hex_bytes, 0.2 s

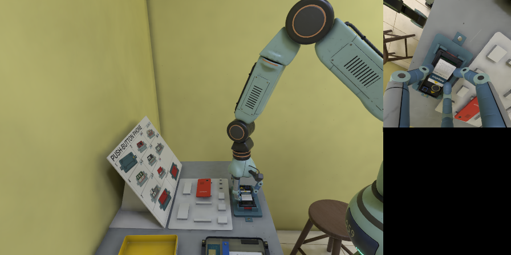R 153 524 718, 3 100 -1, -100 3 9, 39, tips 0 -39 147, 18 12 147, -19 12 147. Base. Camera 573, -2 34 94, 100 6 0

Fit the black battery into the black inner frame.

7FF8007FD800800800ADB8007C480282D8248027D3824802800800800
